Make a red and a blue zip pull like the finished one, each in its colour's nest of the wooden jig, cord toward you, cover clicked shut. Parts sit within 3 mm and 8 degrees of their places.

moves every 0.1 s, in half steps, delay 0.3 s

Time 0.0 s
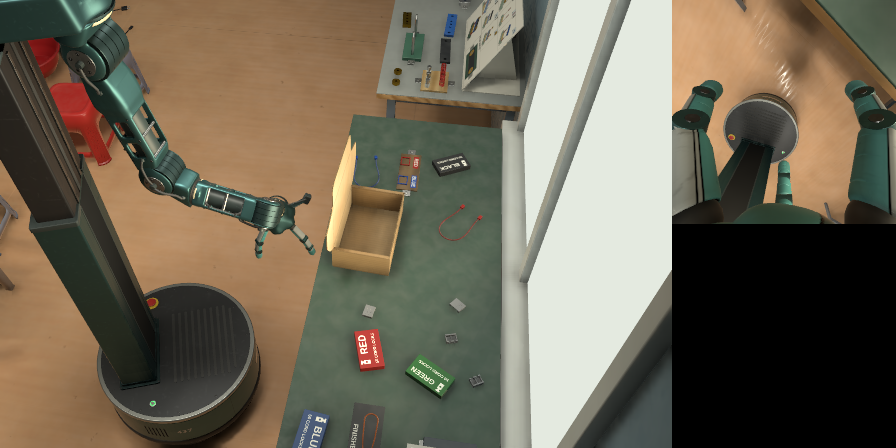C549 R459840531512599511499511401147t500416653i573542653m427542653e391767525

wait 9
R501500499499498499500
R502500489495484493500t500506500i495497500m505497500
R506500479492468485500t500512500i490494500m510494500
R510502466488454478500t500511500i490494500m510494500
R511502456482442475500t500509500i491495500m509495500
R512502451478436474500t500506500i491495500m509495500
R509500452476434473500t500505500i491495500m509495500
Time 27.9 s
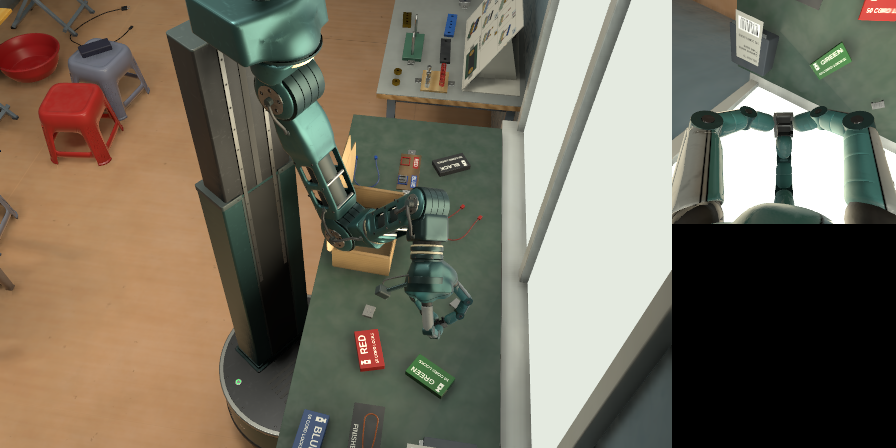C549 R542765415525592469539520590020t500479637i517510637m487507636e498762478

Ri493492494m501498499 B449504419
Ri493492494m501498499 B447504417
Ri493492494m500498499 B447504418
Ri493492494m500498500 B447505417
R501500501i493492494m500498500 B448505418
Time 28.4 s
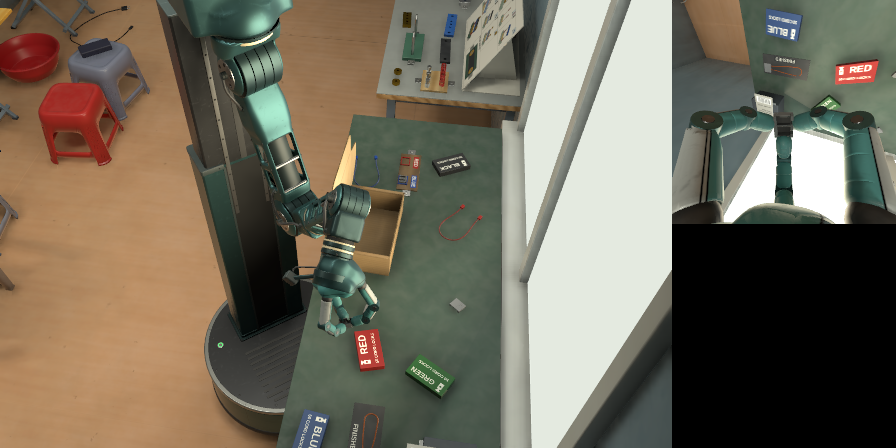C549 R491765418514592463565520574020t500479637i517510637m487507636e466762493

Ri493492494m501498500 B449504423
Ri493492494m501497499 B451504426
Ri493492494m501497499 B453504427
Ri493492494m501497499 B456504432
Ri493492494m500497499 B459503439
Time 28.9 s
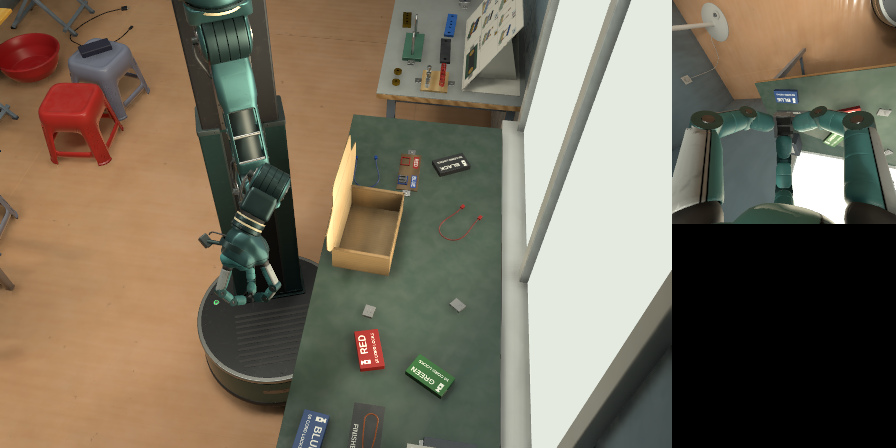C549 R449765434504592460583520553020t500479637i517510637m487508636e448762510

Ri493492494m500497499 B464503445
Ri493492494m500497499 B468502451
R503502497i493492494m500497499 B473502459
Ri493492494m500497499 B478502467
Ri493492494m500497500 B483501474
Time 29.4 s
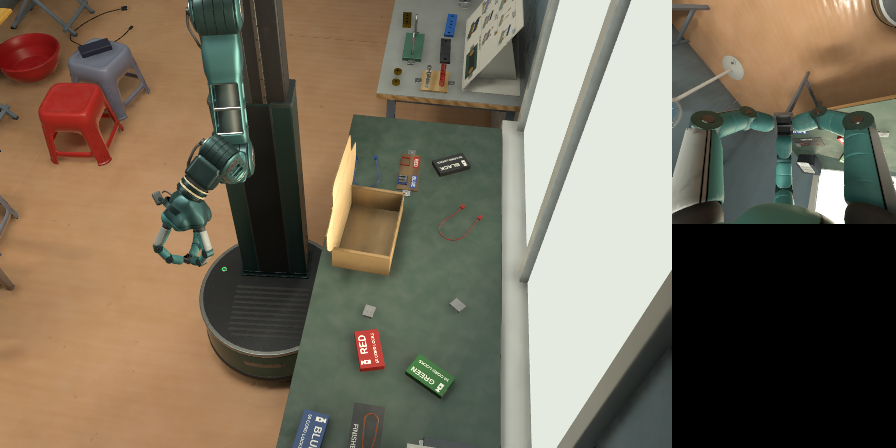C549 R415765458494592460593520530020t500479637i517510637m487507636e434762532

R503500497i493492494m500497500 B488501483
Ri493492494m500497500 B494501491
Ri493492494m500497499 B499501500
Ri493492494m500497499 B501501513
Ri493492494m500497499 B500501530
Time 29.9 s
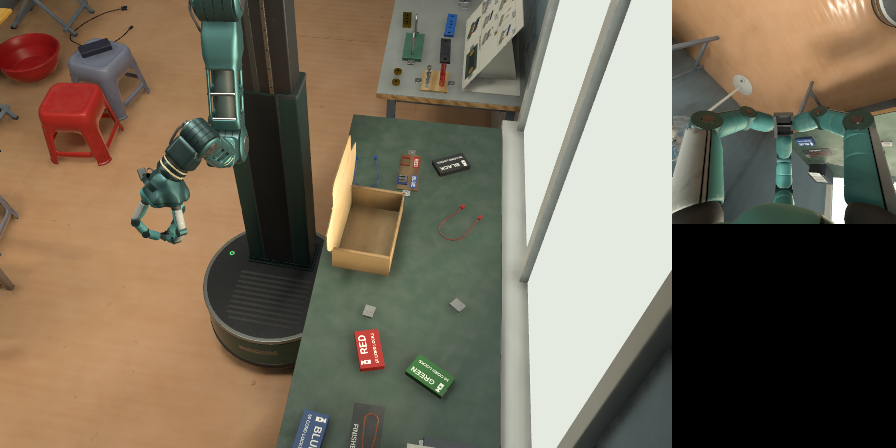C549 R403765472489592461596520519020t500479637i517510637m487507636e429762544

R501500499i493492494m500497499 B500501546
R504500501i493492494m500497499 B500501558
Ri493492494m500497499 B500501565
R503500500i493492494m500497500 B499501569
Ri493492494m500497500 B499501568
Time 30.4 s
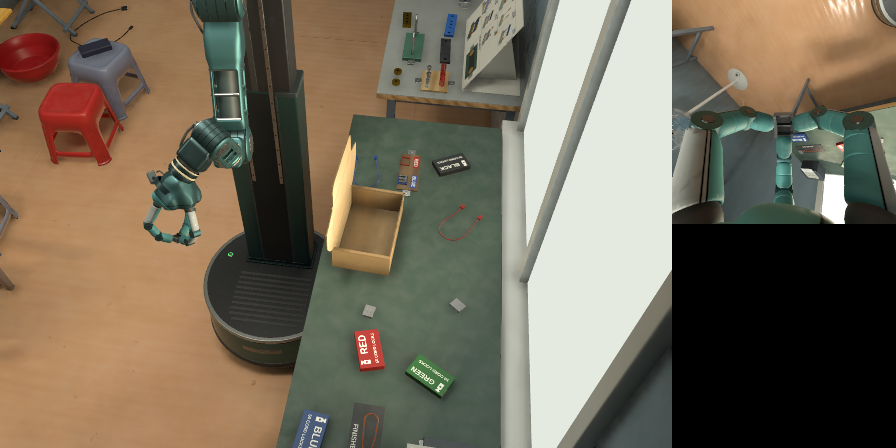C549 R413765469492592461594520527020t500479637i517510637m487507636e434762543

Ri493492494m500497500 B500501562
Ri493492494m500497499 B500501550
Ri493492494m500497499 B499501535
R497500500i493492494m500497499 B499501519
Ri493492494m500497499
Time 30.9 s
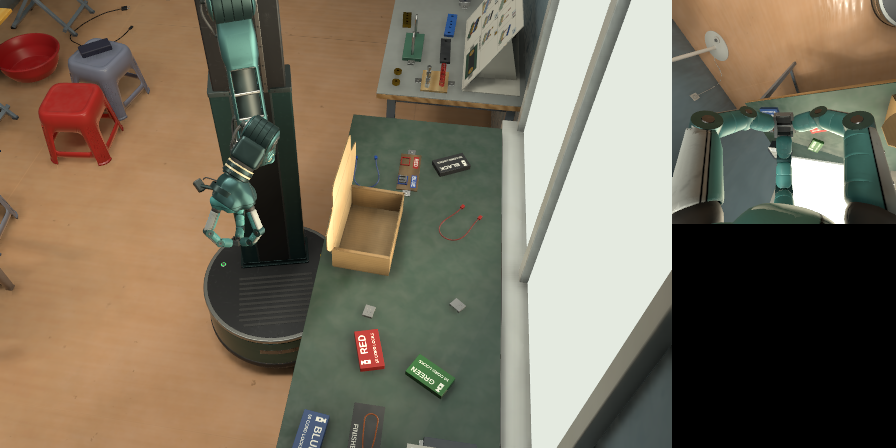C549 R448765468502592460584520551020t500479637i517510637m487507636e449762544

Ri493492494m500497499
R497500500i493492494m500497500
Ri493492494m500497500
R500500500i493492494m500497500
Ri493492494m500497499
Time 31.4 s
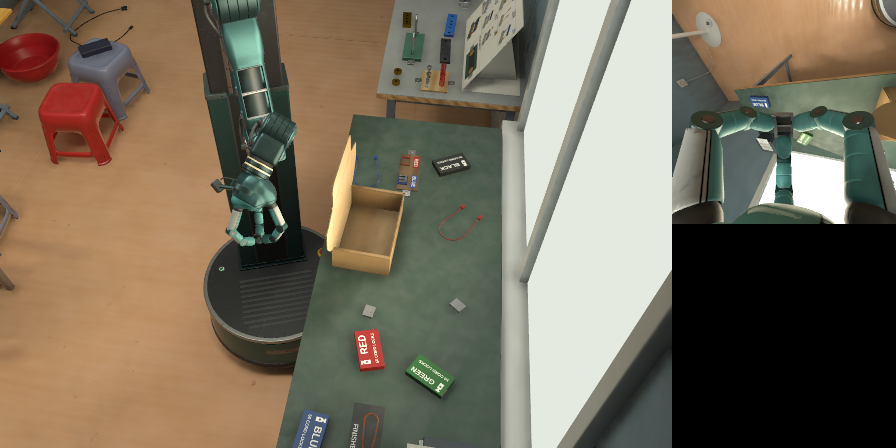C549 R454765469504592460581520555020t500479637i517510637m487507636e450762545

Ri493492494m500497499
Ri493492494m500497499
Ri493492494m500497499
Ri493492494m500497499
R512494505501496501500i493492494m500497499 B500500500
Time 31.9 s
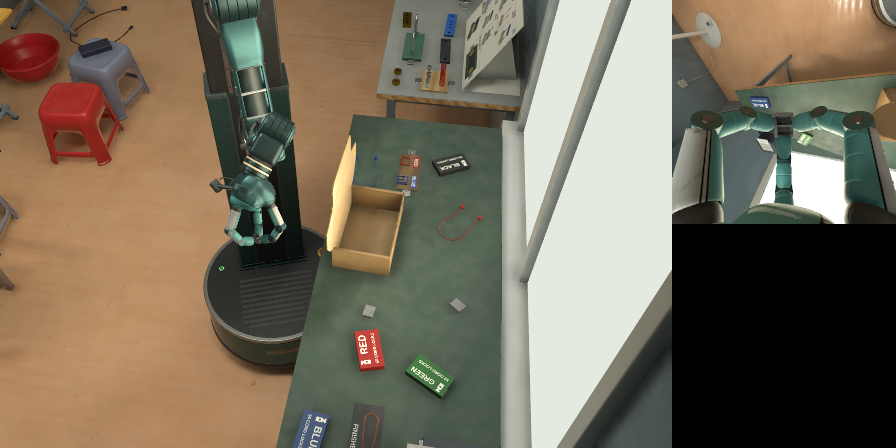C549 R453765469504592460581520555020t500479637i517510637m487507636e450762545

R530486514502490504500i493492494m500497499
R553478528502482510500i493492494m500497500
R575474545502474513500i493492494m500497500
R589474560503470514500i493492494m500497500
R593478570506466514500i493492494m500497499
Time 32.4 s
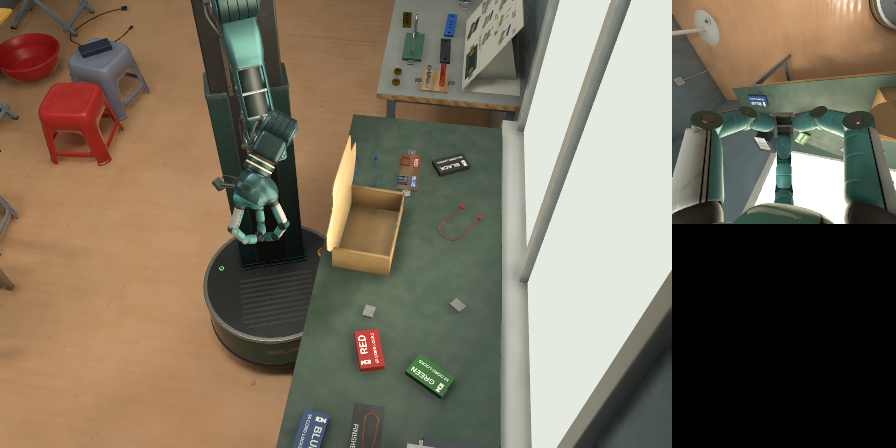C549 R457763471504592461578521559020t500479637i517510637m487507636e453762545

R595484577506464514500i493492494m500497499
R592492583506464514500i493492494m500497499
R590498586506464514500i493492494m500497499
R587502589506464514500i493492494m500497499
R584508592508466512500i493492494m500497499
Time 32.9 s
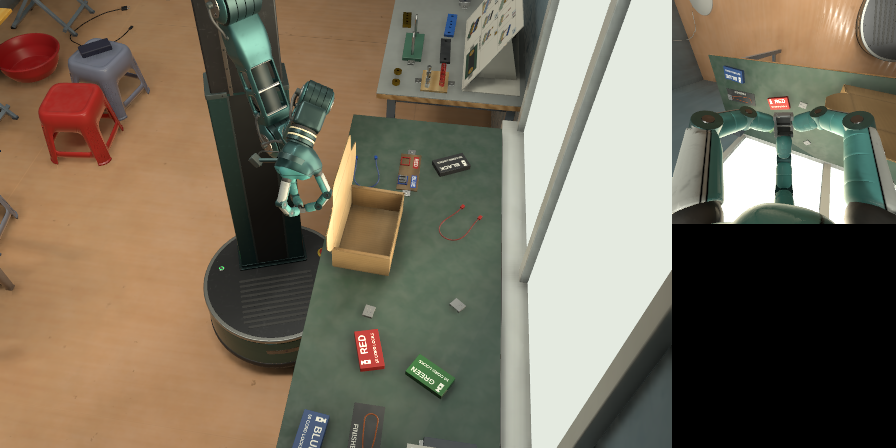C549 R479757486503594465557527578020t500479637i517510637m487507636e462762550

R580514593508466512500i493492494m500497499
R577520596506464511500i493492494m500497500
R574524596506464511500i493492494m500497500
R572528596507466510500i493492494m500497500
R567532598507466510500i493492494m500497499
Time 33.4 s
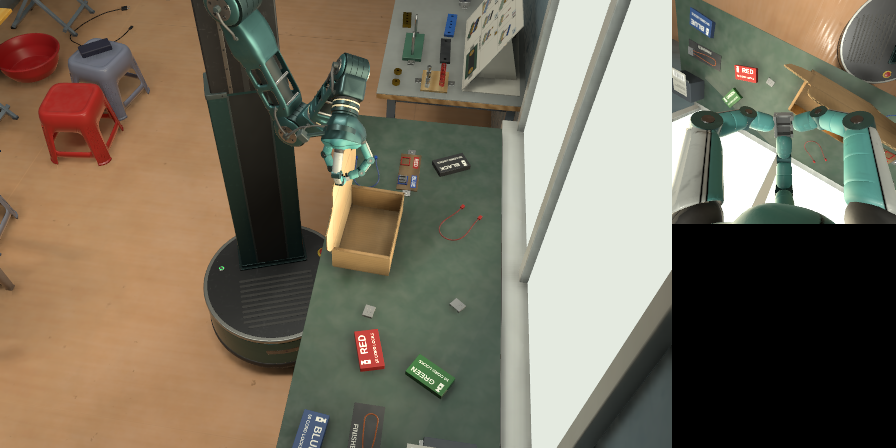C549 R504759513501596471522528593020t500479637i517510637m487507636e471762564

R565538598507466510500i493492494m500496499
R560542600507466510500i493492494m500496499
R556546598506466508500i493492494m500497499
R553552598507466507500i493492494m500497499
R550556596507468507500i493492494m500497499
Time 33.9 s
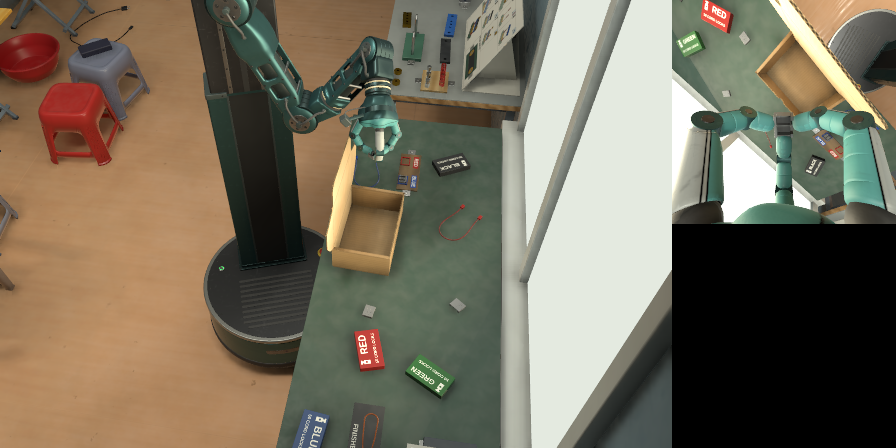C549 R521767537499597475492525597020t500479637i517510637m487507636e473762573

R548562596507468507500i493492494m500497499
R543566595507470507500i493492494m500497499
R539570593509470505500i493492494m500497499
R533576591509470505500i493492494m500497500
R530582588507472504500i493492494m500497500
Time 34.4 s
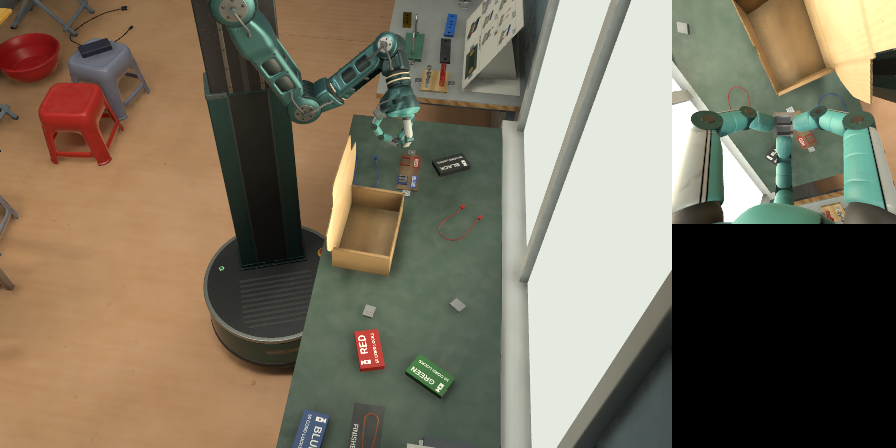C549 R536783566498598480458517589020t500479637i517510637m487507636e474762583

R524586583507474504500i493492494m500497500
R520592578507474504500i493492494m500496499
R517594567506476503500i493492494m500496499
R512590555504482501500i493492494m500496499
R507582542506486500500i493492494m500496499
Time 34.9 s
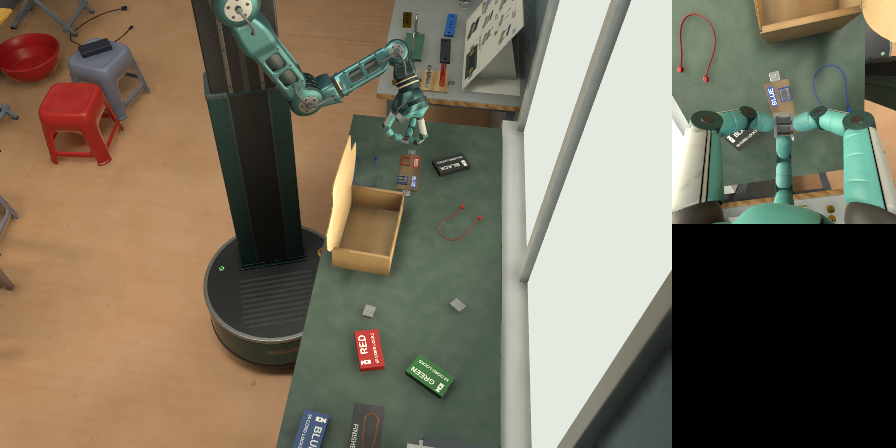C549 R543802587496599484437510577020t500479637i517510637m487507636e474761588

R505570530506490500500i493492494m500496499
R501556517503494500500i493492494m500496499
R500542508i493492494m500496499
R502532504501498499500i493492494m500496499
R501524501i493492494m500496499
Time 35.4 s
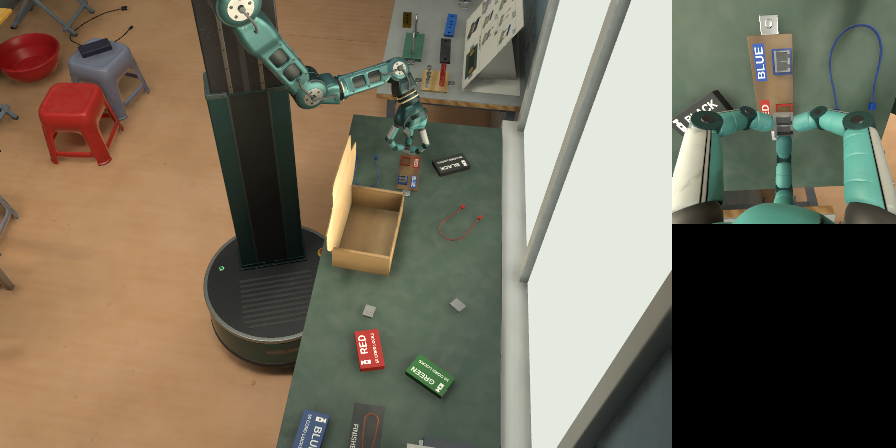C549 R546825601496599487426505567020t500479637i517510637m487507636e476759593

R500514500i493492494m500496499
Ri493492494m500496499
Ri493492494m500496499
Ri493492494m500496499
Ri493492494m500496499
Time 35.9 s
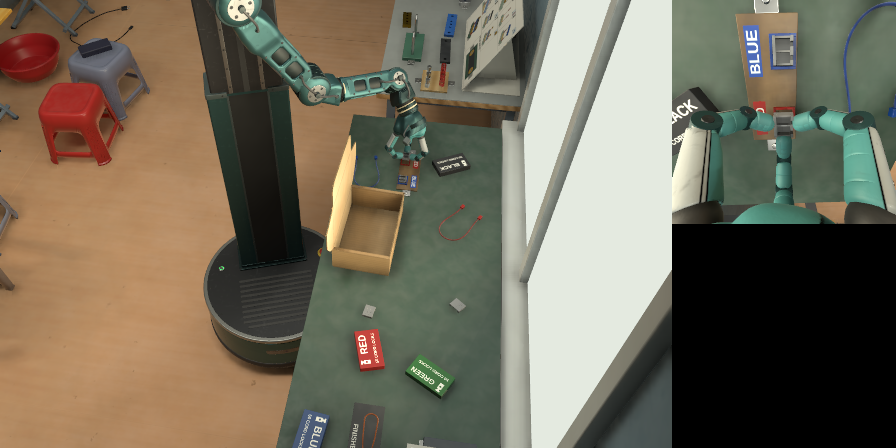C549 R546833603496599488424505565020t500479637i517510637m487507636e478758594

R499506501503500500500i493492494m500497499
R500516506510500498500i493492494m500497499
R500520506511500497500i493492494m500497499
R499516504507498498500i493492494m500497499
R499512501i493492494m500497499
R499510501i493492494m500497500
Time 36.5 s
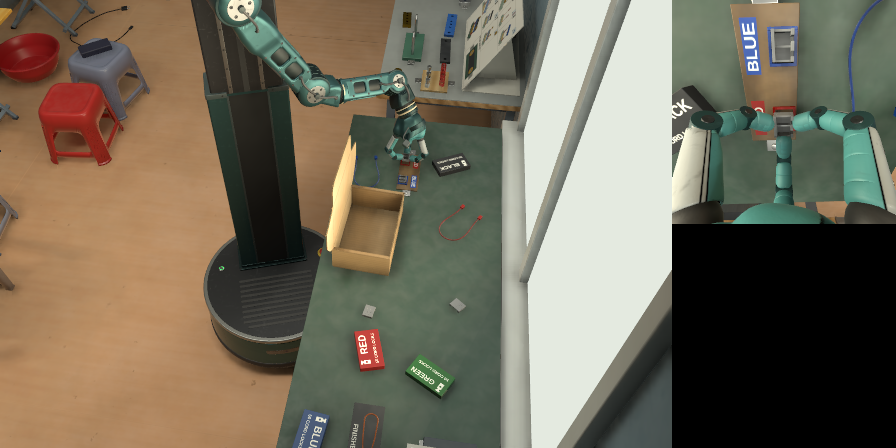C549 R546835604497600492424503565020t500479637i517510637m487507636e477758594

R500508500t500503498i496496497m500498500
Rt500501500i499500500m501500500
Rt500499500i501500500m499500500
Rt500498500i502501500m498501500
Rt500497500i502501500m497501500
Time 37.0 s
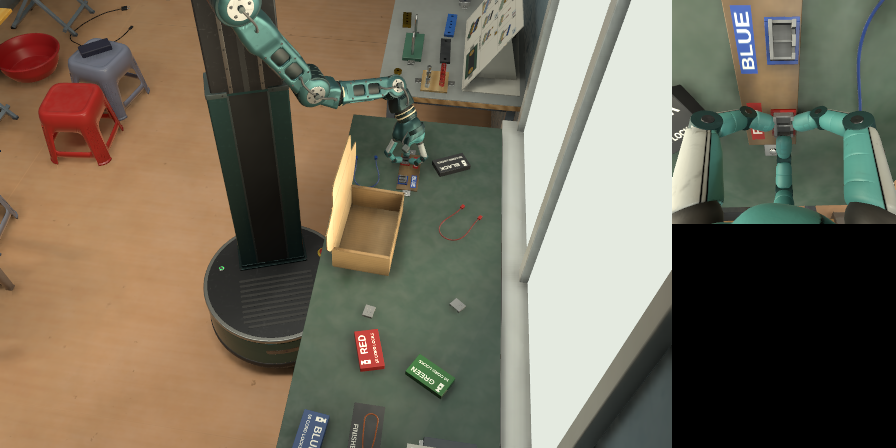C549 R546838604498600494424502565020t500479636i517510637m487507636e478758593

Rt500497500i503502500m497502500
Rt500495500i505503500m491505500
Rt500497500i505503500m490506501
Ri502501500
Rt500501500m498501501
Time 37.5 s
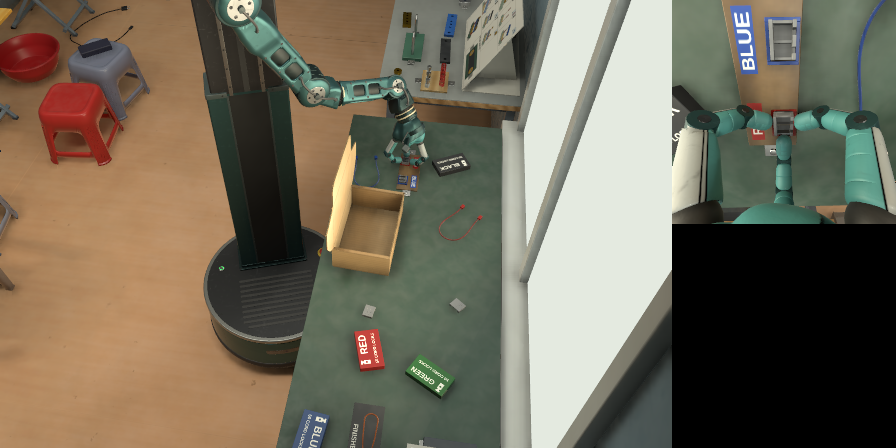C549 R546838604498600494424502565028t500475637i520512637m483510636e478758593

Rm501499500
hold
hold
R500486500
R496476499503500500500
R484482494504500498500
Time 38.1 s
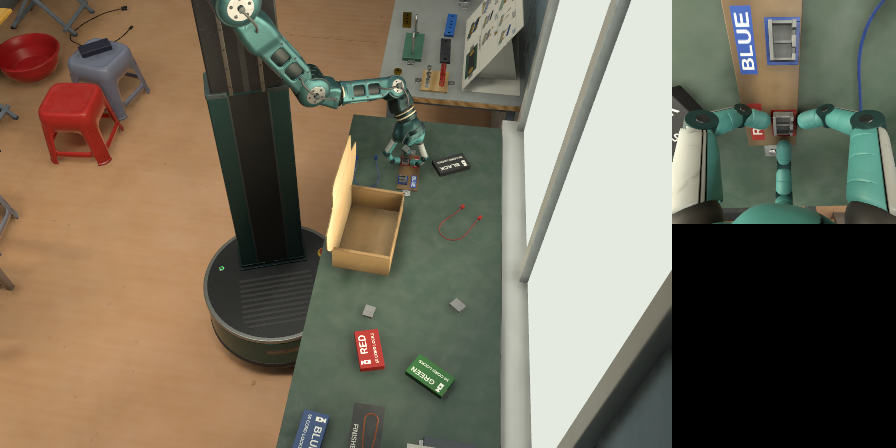C549 R546838604498600494424502565035t500474637i523513637m477513637e478758593

R473492488506500497500
R470500486507500498500
R475506488507500498500
R487514493
R496520499
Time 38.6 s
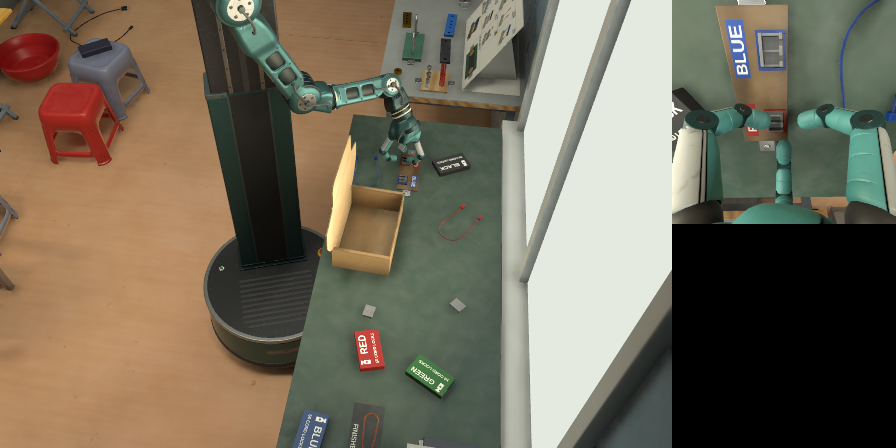C549 R542835602499600498424501565035t500474637i523513637m478513636e469763589

hold
R501504501
R500500503
R500500506
R500500508
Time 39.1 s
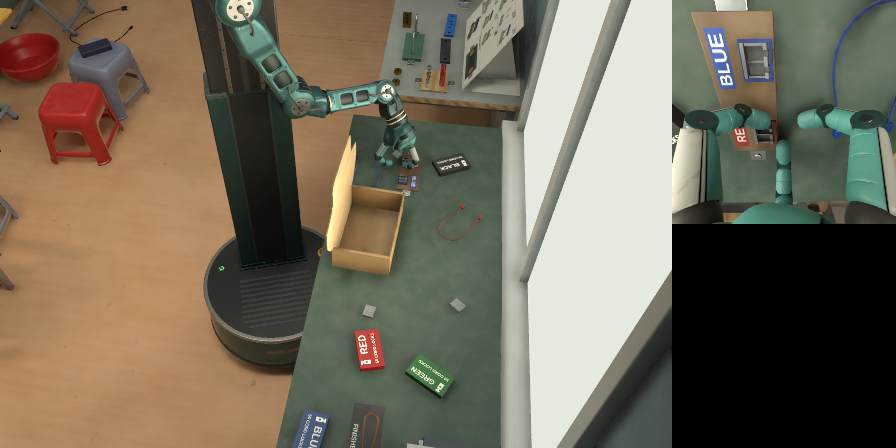C549 R540838602500600500424500565035t500474637i523513637m478513636e468763588

R502500507
hold
hold
R500498500
R500498497t500501499
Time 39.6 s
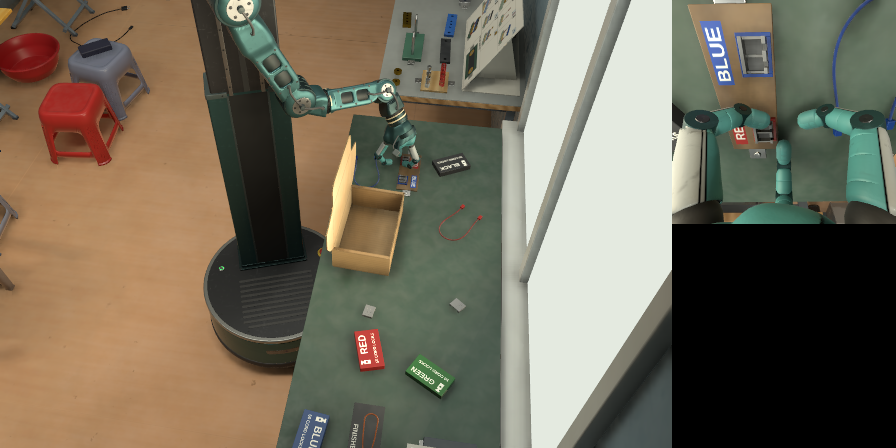C549 R540838603500600500424500565035t500474637i523513637m478513636e468763589

hold
R500500497t500501500
hold
hold
R497478500500498500500
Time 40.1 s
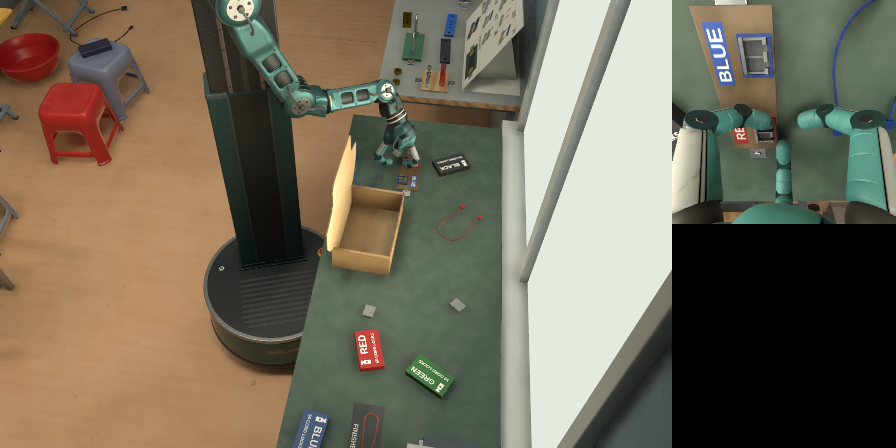C549 R540838602500600500424500565035t500475636i523513637m478513636e468763589

R492460503500492500500t500502500i497498500m502499500
R478460509500474500500t500501499i498499499m502499499
R461474513500454500500t500503498i495497497m504497497
R448488518500440500500t500499500i499500500m501500500
R444498522500434500500t500501500i498499499m502499500
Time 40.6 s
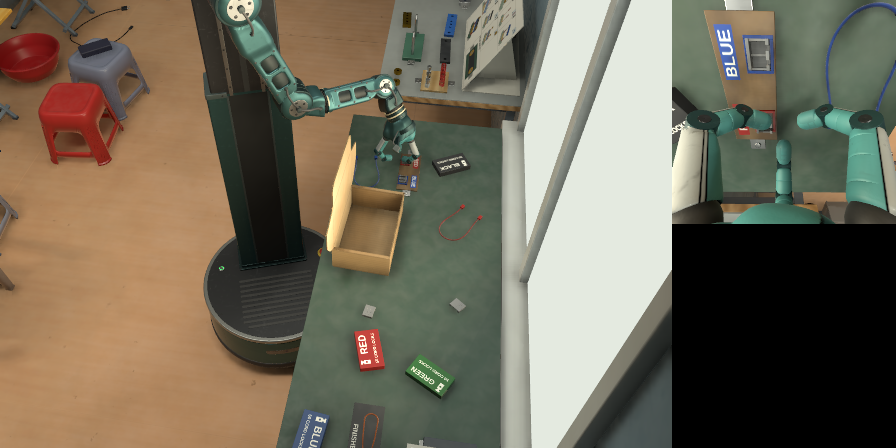C549 R538831603500600500419500558031t500476636i521512637m479512636e464765587

R451506520500440500500t500500501i500500501m500500501
R462510514500454500500i499499500
R476514508501470501500t500503499i496498499m503498499
R487514505501484501500t500501500i499500500m500500501
R494510500t500502499i498499499m503498499
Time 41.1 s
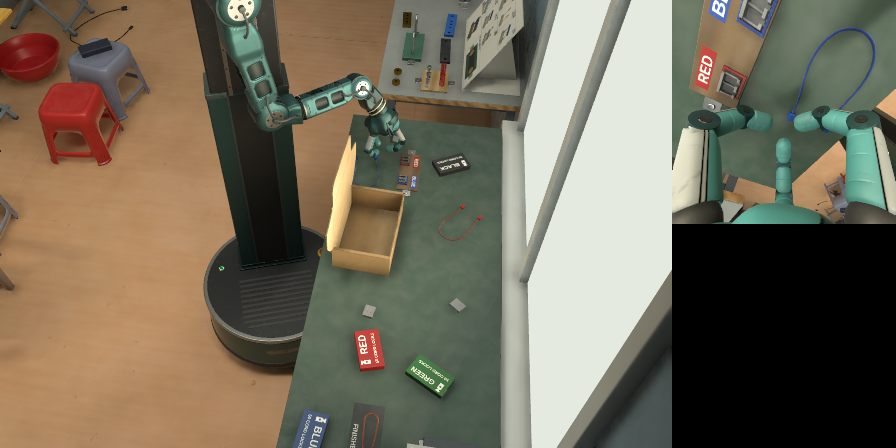C549 R525831608500600499400501509028t500477636i519511636m481511636e449768581

Rt500500501i502501501m499500501
R500500500
hold
R500502500t500503501i498499501m502499501
R500516500t500502499i498499499m502499499
R500530500t500503498i495497497m505497497
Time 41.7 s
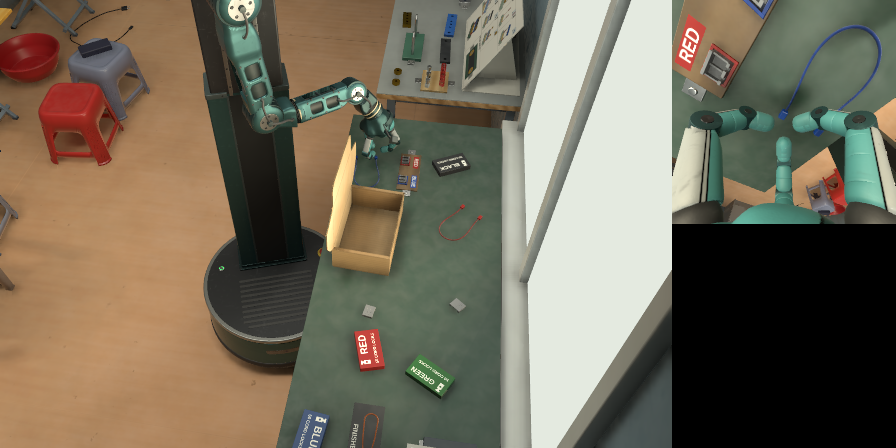C549 R524833608500600500400500502025t500479636i518511636m482511636e447769580

R500532500t500500499i499500500m501500500
R499524499t500502499i498499499m502499499
R500512500t500500502i501500502m499500502
R500504500t500501500i499499500m501499500
Rt500500501i501500501m500500501
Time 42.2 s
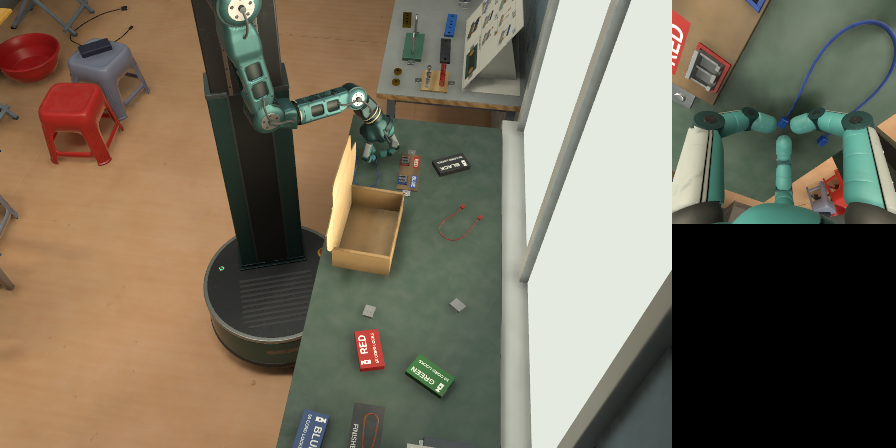C549 R524838608500600500400500502019t500481635i515509635m485509635e448769580

Rt500502500i498499500m502499500
Rt500504501i496498501m504498501
Rt500505500
Rt500505500i496498500m504498500
Rt500505500i495497500m505497500
Rt500500499i499499499m501499499
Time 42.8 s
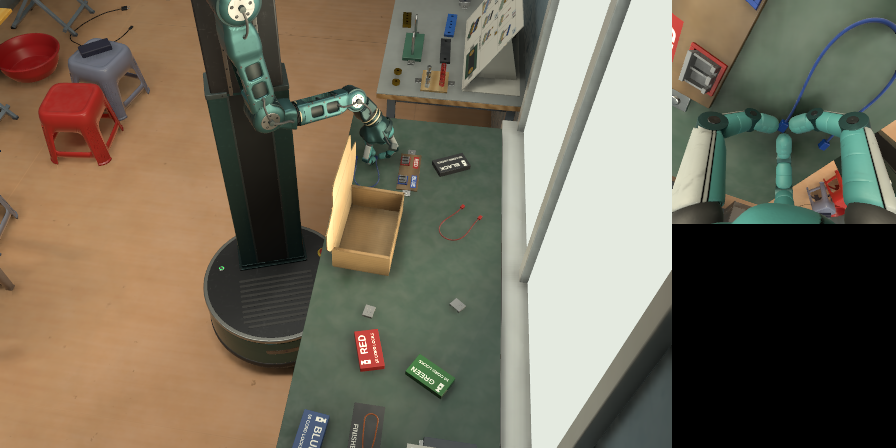C549 R523839608500600500400500502011t500486637i512507637m488507637e448768580

Rt500501498i497498497m503498497
Rt500502497i495497495m505497495
Ri496498497m504498497
Rt500504498i496497497
hold
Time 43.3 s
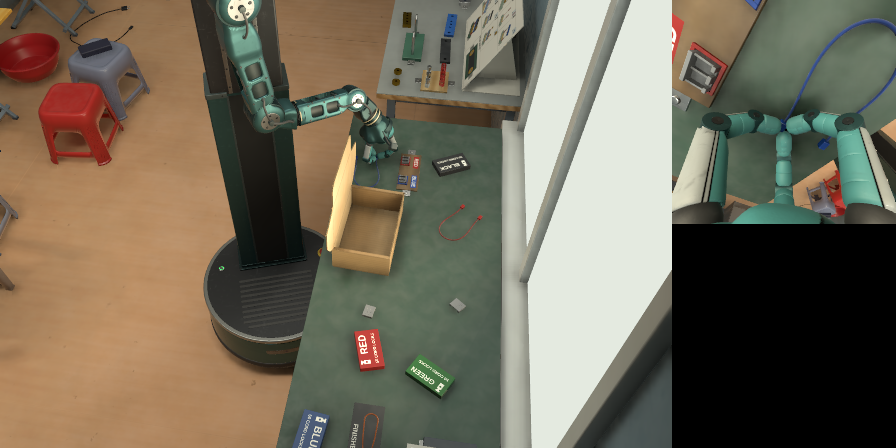C549 R523839608500600500400500502008t500487636i511506636m490506636e448768580

Rm504497497
hold
R500498500
R503482497501506499500
R507464493503514494500
R513460483505532488500
R517466472508552483500
R523474467511564483500
R527480465511568485500
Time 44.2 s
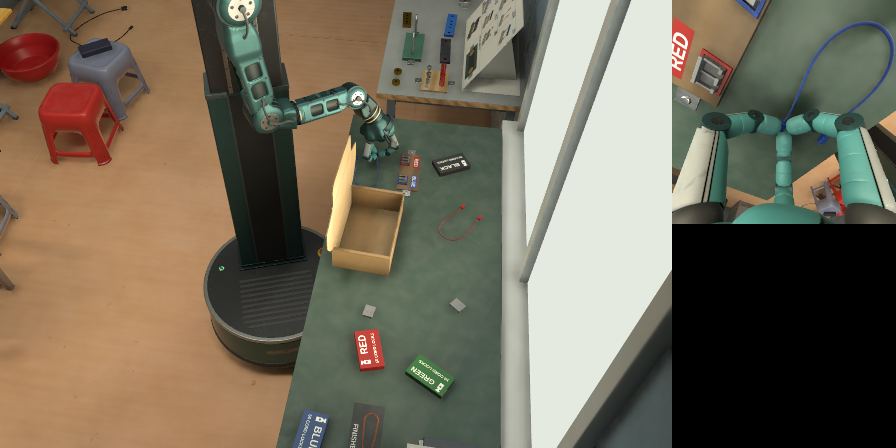C549 R525834607503600501401503510008t500487636i511506636m490506636e446769579

R531486463510572493500
R531490463508574500500
R530492462509574503500
R528492464509572503500
R528494464509572505500
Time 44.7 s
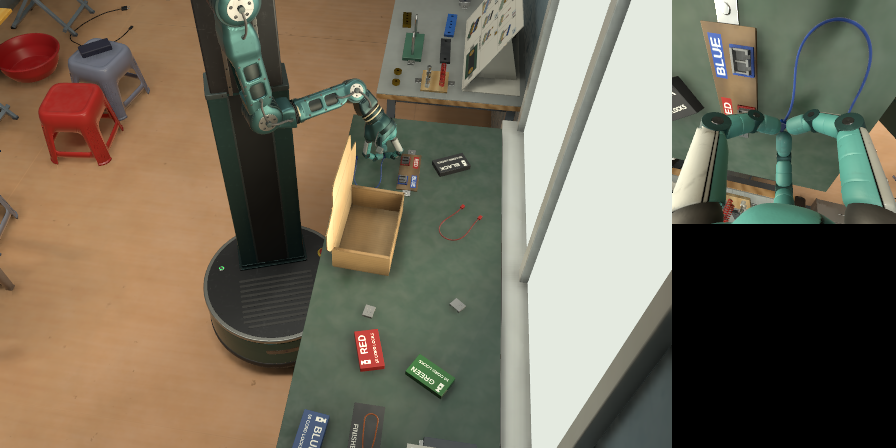C549 R531829598516599504425510566008t500487636i511506636m490506636e450768581

R528498464509570508500
R527502465505566515500
R523504469501560520500
R520506475499548518500
R513510483499534516500
